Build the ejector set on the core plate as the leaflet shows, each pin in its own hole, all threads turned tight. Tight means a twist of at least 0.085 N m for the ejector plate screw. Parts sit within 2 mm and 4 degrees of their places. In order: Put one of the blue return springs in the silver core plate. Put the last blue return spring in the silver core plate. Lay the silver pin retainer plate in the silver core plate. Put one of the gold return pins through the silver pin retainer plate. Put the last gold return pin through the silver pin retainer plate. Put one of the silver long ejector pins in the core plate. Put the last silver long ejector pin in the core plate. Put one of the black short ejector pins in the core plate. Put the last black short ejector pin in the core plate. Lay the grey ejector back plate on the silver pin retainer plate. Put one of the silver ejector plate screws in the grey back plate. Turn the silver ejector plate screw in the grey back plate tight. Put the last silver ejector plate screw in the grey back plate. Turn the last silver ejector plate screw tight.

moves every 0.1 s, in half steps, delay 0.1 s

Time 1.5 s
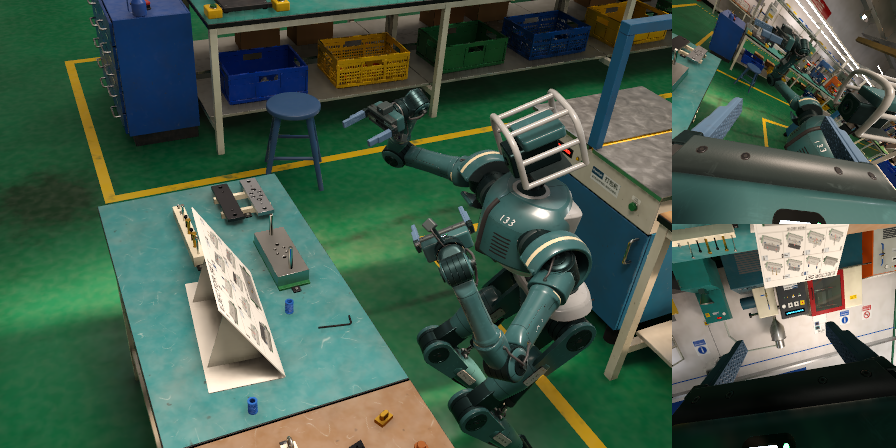C536 R525741691418521447555503417110e566794759 L572748599495511599591459509110e612807540

hold
R500498500 L500498500
R500490500e500490500 L500490500e500490500
R500478500e500478500 L500480500e500478500
R500468500e501468502 L500468500e500468500
R500462500e500462500 L500462500e500462500
R500452500e497454497 L500452500e498454501
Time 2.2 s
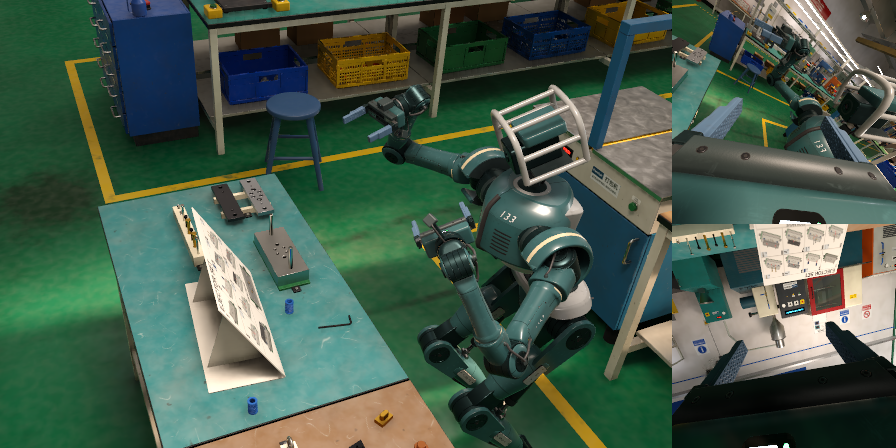C536 R525737691418521447555503417110e566790759 L572744599495511599591459509110e612803540

R500446500e496448495 L500446500e496448502
R500450500e497450499 L500448500e498450501
R500454500e500452500 L500452500e500452500
R500456500e500454500 L500456500e502456499
R500456500e500456500 L500456500e502456499
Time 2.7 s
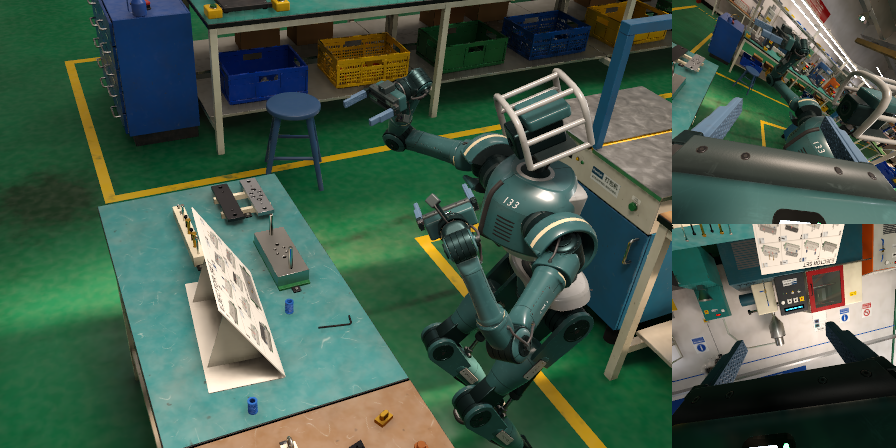C536 R525724691418521447555503417110e565777758 L572730599495511599591459509110e611790540

R500456500e500456500 L500456500e500456500
R500454500e500454500 L500454500e500454500
R500454500e500454500 L500456500e500456500
R500458500e500458500 L500458500e500458500
R500458500e500458500 L500458500e500458500
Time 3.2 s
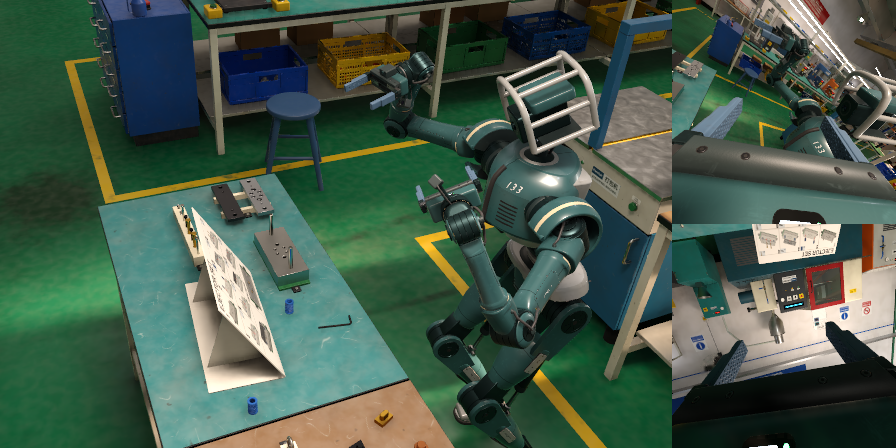C536 R525712691418521447555503417110e565765758 L572718599495511599591459509110e611778540

R500460500e501458502 L500460500e500458500
R500458500e500458500 L500458500e500458500
R500458500e500458500 L500458500e500458500
R500458500e500458500 L500458500e500458500
R500460500e500460500 L500460500e500460500
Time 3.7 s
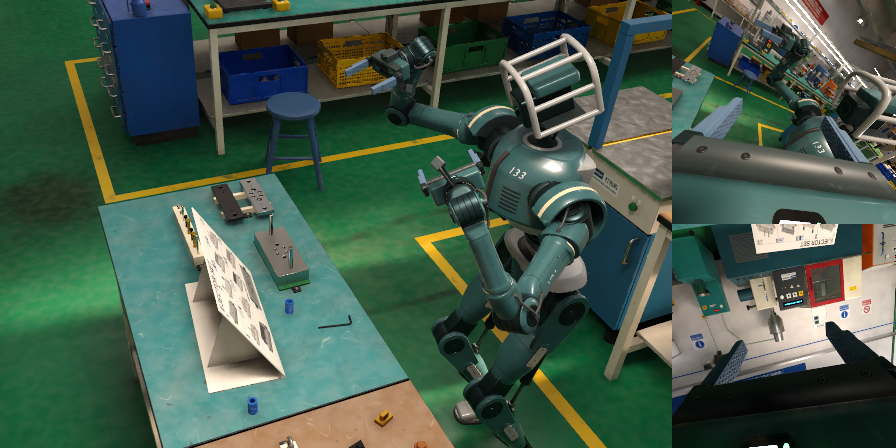C536 R525702691418521447555503417110e565754758 L572709599495511599591459509110e611767540

R500462500e500462500 L500462500e500462500
R500460500e500462500 L500462500e500462500
R500460500e500460500 L500460500e500460500
R502460499e500460500 L500460500e500460500
R500464500e501462502 L500462500e502462499
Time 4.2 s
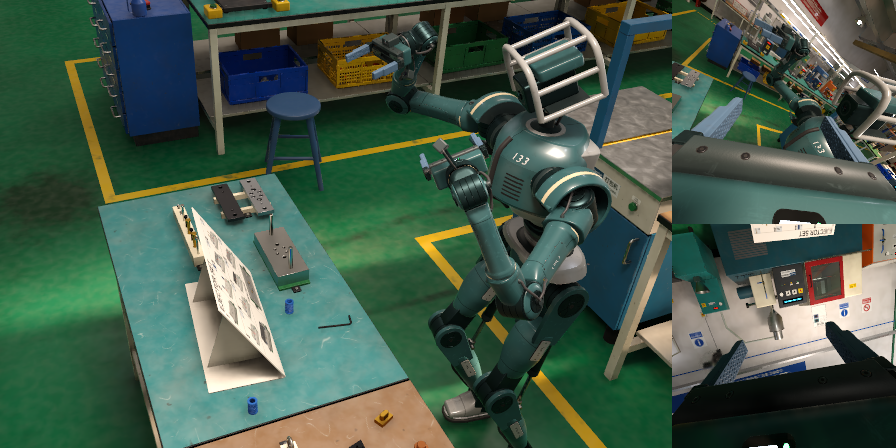C536 R525690691418521447555503417110e565744758 L572697599495511599591459509110e611757540

R500470500e503468503 L500470500e504468500
R500478500e504476505 L500478500e506476500
R500488500
hold
hold
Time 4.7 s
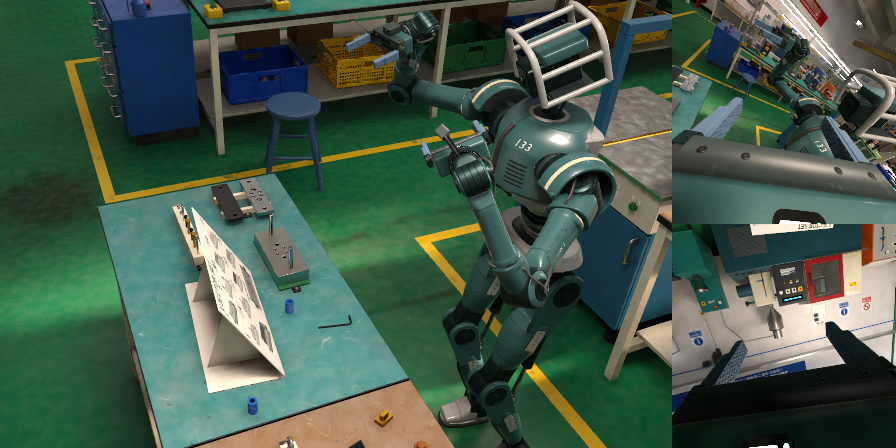C536 R525684691418521447555503417110e566736759 L572690599495511599591459509110e612749540

hold
hold
L500498500 B500500501
B503500507
B507500516
B512500527
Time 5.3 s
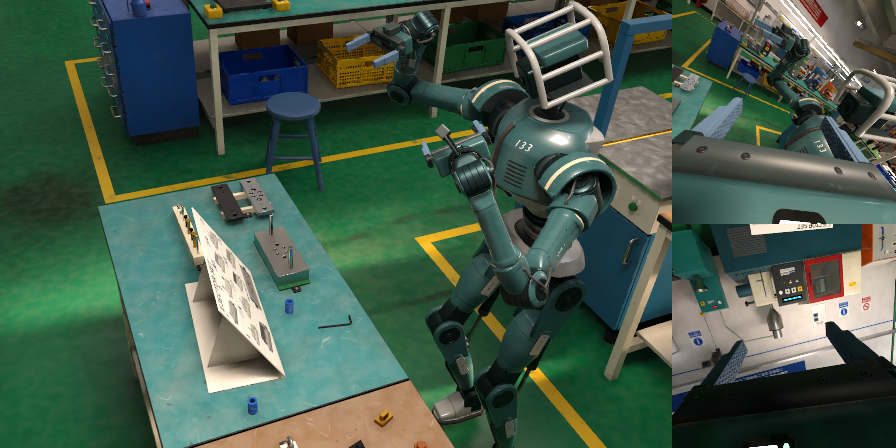C536 R525684691418521446556503417110e565736758 L572690599494511599591459510110e612749540

B516500537
B520501547
B523501556
B527501563
B530502570
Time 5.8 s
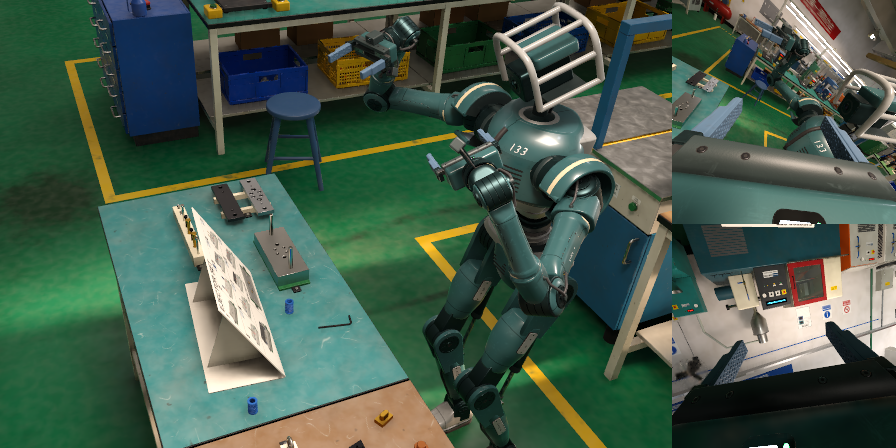C536 R513684669427521435567503426110e543736742 L573690585480511597588459523110e622749532

B532502575
B533502578
B534502581
B535503583
B535503583
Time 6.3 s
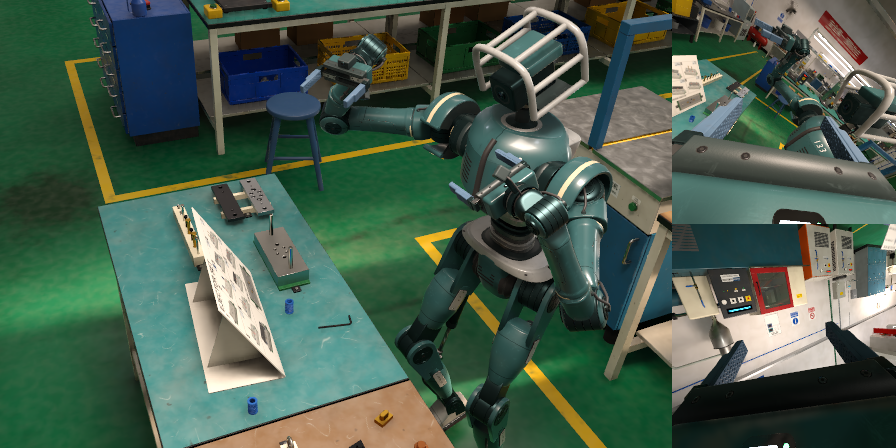C536 R500684624448521417585503447110e509736702 L581690560454511588579459546110e642749522

B534502581
B532502578
B531502574
B529502568
B526501561
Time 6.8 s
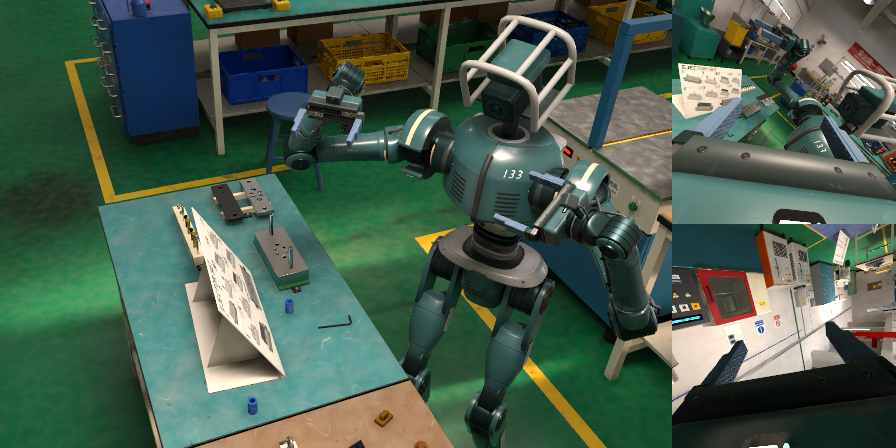C536 R501684575474521406596503473110e487736652 L597690536431511571562459567110e666749518

B522501553
B519501545
B515500536
B510500525
B506500514
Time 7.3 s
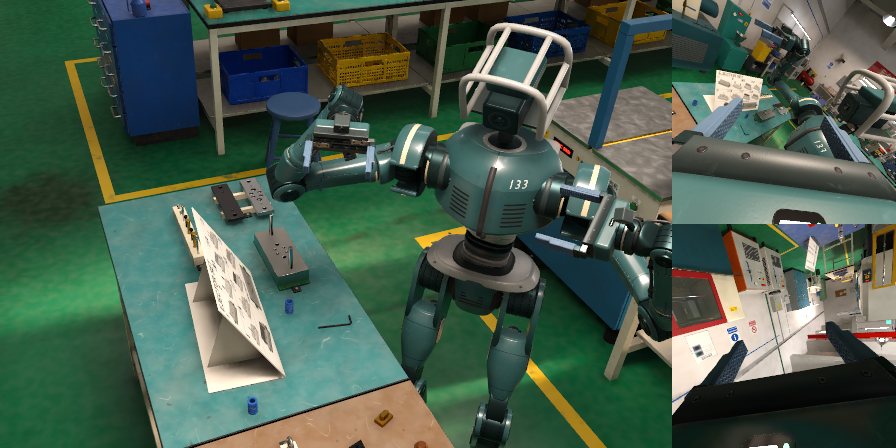C536 R509684544491521403600503492110e480736617 L610690524419511557549459577110e681749519

hold
hold
hold
hold
hold
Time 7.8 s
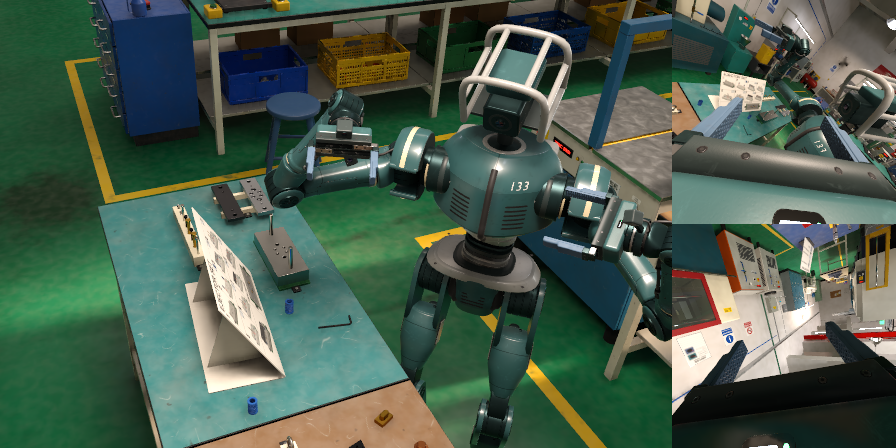C536 R510683540494521402600503494110e480736613 L612690523417511555547459578110e683749519

R503508490497496499500
R504520479493492494500
R506538463489484489500
R506552452483478485500
R505558453480476482500
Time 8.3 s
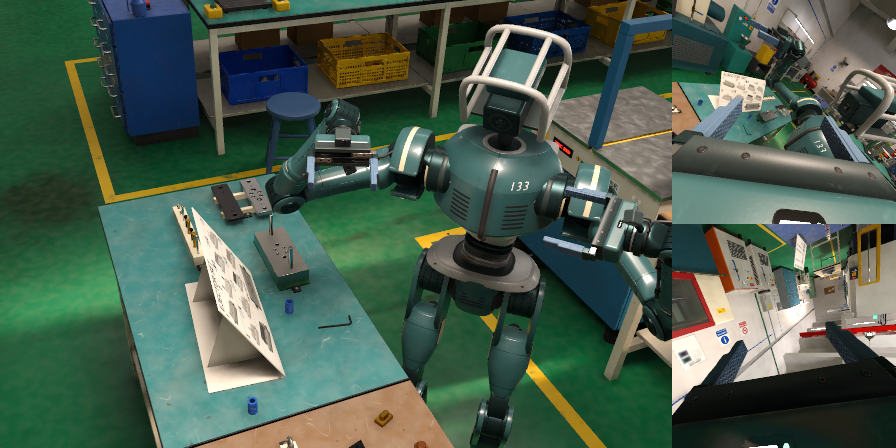C536 R511688536501517401600499500110e481743614 L612690523417511555547459578110e683749519

R500560457476478479460
R488558466477482475460
R478556472478486472460
R468552479479488470460
R458552481481490469460
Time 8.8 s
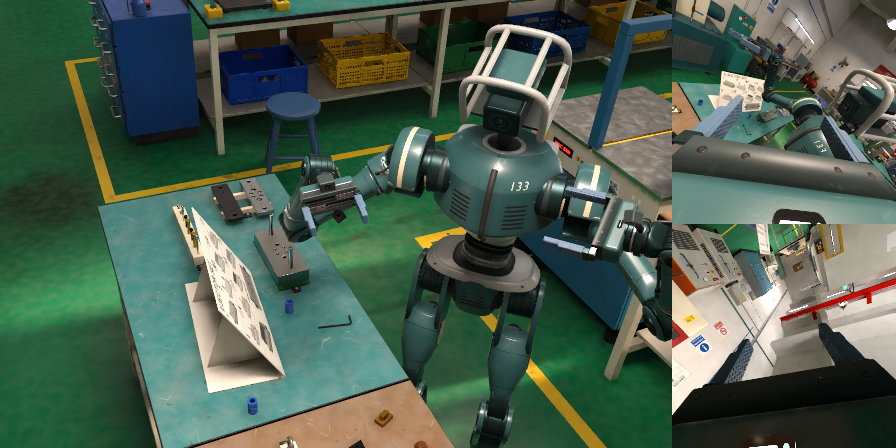C536 R509703526520495402596481520088e489769619 L612690523417511555547459578110e683749519

R453550485483492468500
R453548487484492466500e555560502
R459546489484492466500
R466542490484492466500
R471536492484490466500
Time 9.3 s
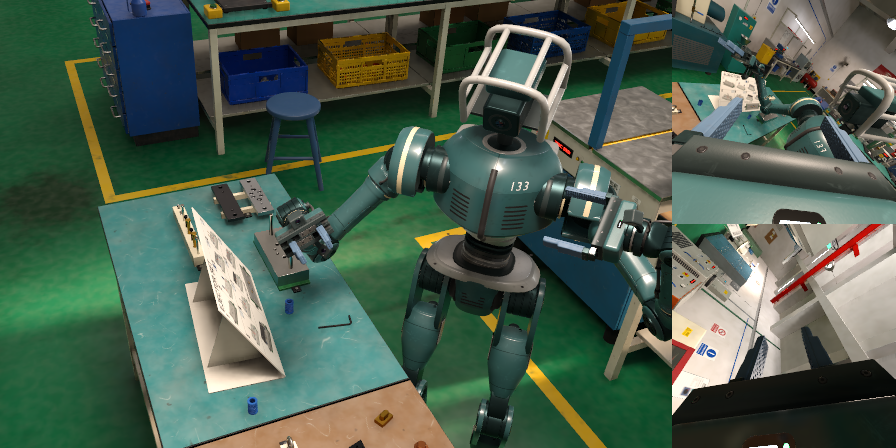C536 R498716522523473407585458533048e503786621 L612690523417511555547459578110e683749519

R476530495483488468500
R481526497481488469500
R485522500481488469500
R486516503481490469500
R484510509479490470500
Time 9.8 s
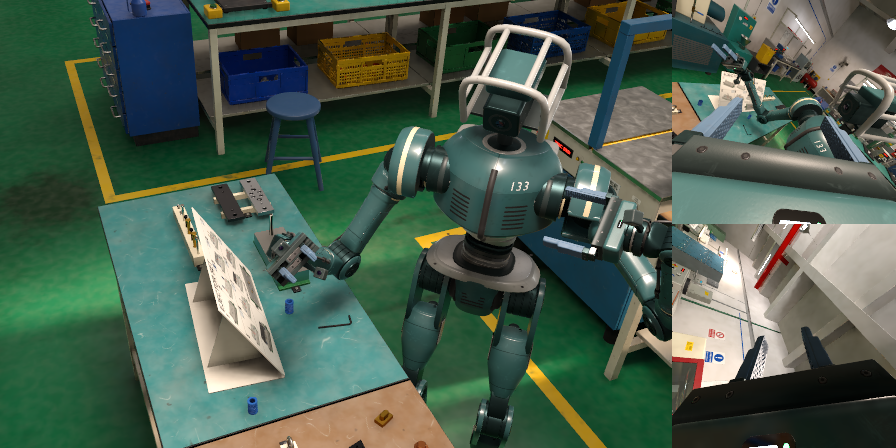C536 R492724521521451415565442549048e518795616 L612690523417511555547459578110e683749519

R481506512480490467500
R478502515480492467500
R472500520483492468500
R467500524485492467500
R460498529488492464500e527506491
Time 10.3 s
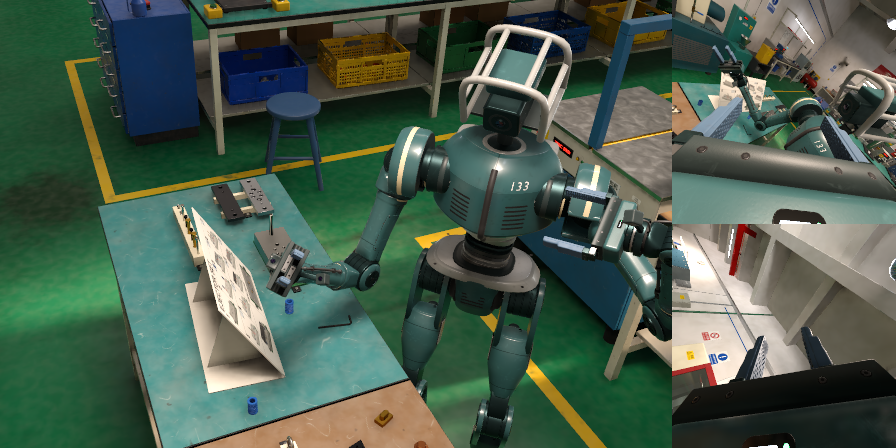C536 R486726524510433427543436564048e530798609 L612690523417511555547459578110e683749519

R457498533491494463500
R454494536496492463500
R455494538499492461500
R454496536502492462500
R460498534505492464500
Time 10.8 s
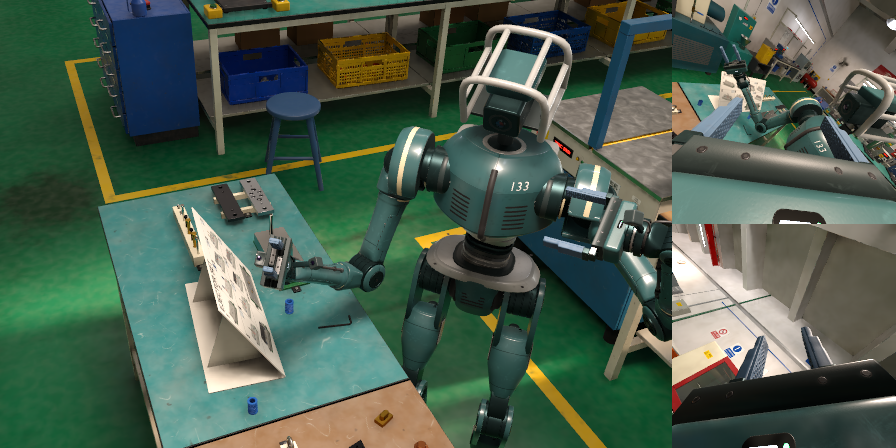C536 R475725533491428431516431571048e532800612 L612690523417511555547459578110e683749519

R467498531506492463500
R473500528508492462500
R477504524508492462500
R482508520508492462500
R487514516508494462500
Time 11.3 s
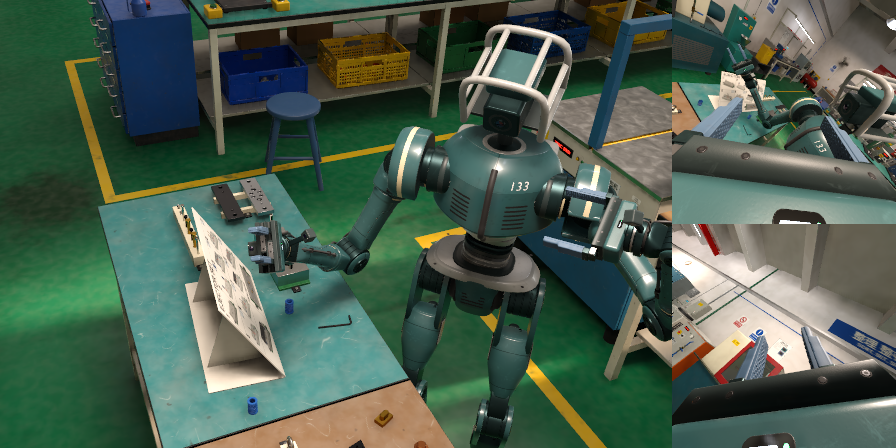C536 R467725541475437427489427567048e522799631 L612690523417511555547459578110e683749519

R493518514508496462500
R495524515508496462500
R497528514508498462500
R496534512508500462500
R497538514508502462500
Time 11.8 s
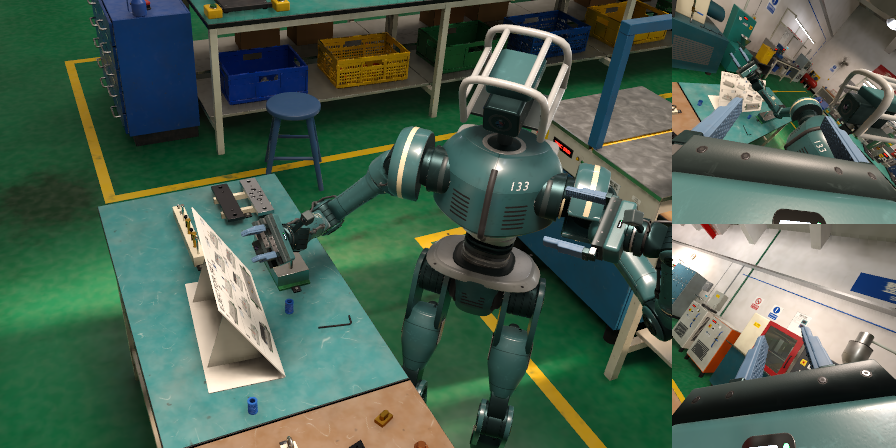C536 R464730545458456421459432560048e505785655 L612690523417511555547459578110e683749519

R498542516508504462500
R497544519506506463500
R496550521506510461500
R496554523506510463500
R495556526506512463500
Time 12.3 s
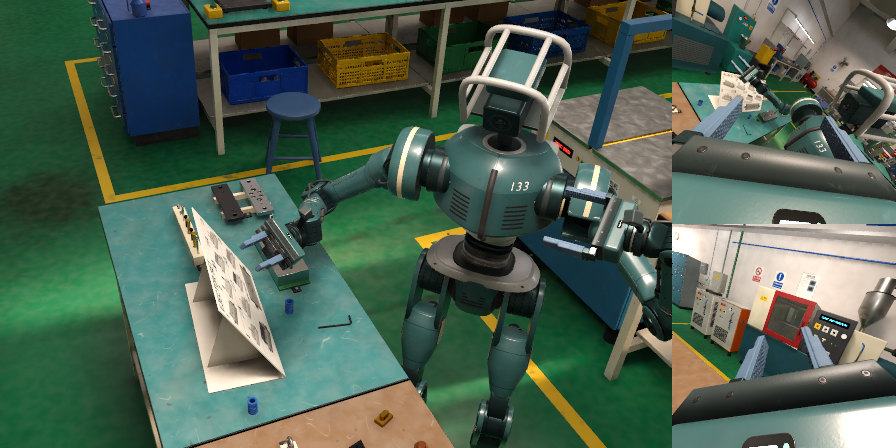C536 R464741550442478421440446559048e502778664 L612690523417511555547459578110e683749519

R494558528507514465500e507494517
R493560531507516465500
R493562535507516465500
R492564538507518465500
R493566542508518467500
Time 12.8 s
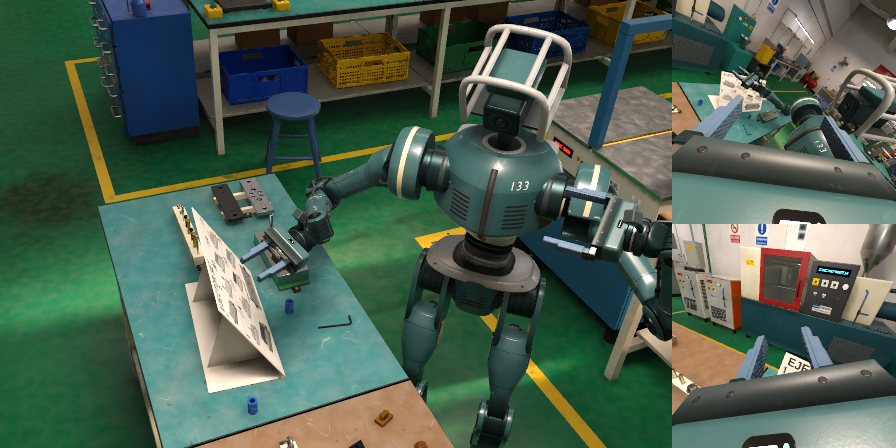C536 R462757558430504429433463564048e505778668 L612690523417511555547459578110e683749519

R492566544509520468500
R493566546509520468500e516506513
R494568550511520468500e514504514
R497568551511522468500e519506514
R500568554509522468500e522508512
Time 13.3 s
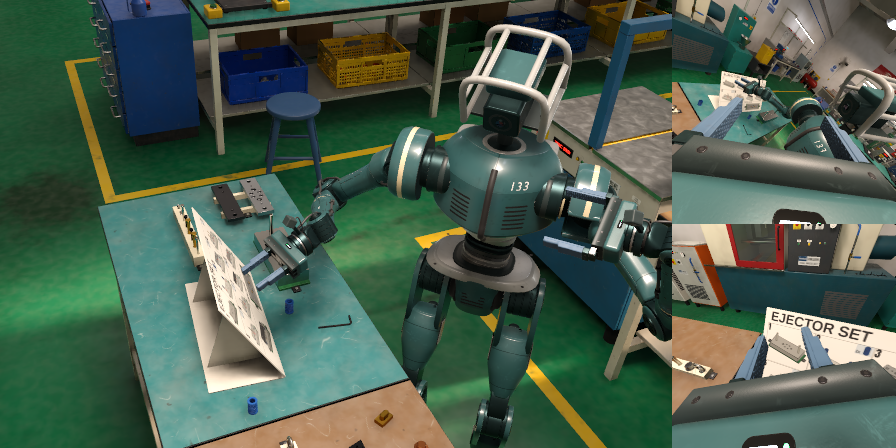C536 R461774570424531443436478574048e510780672 L612690523417511555547459578110e683749519

R501568556509522468500
R504568557511522468500
R506566558511522468500
R511566558511520468500
R515566559511520468500
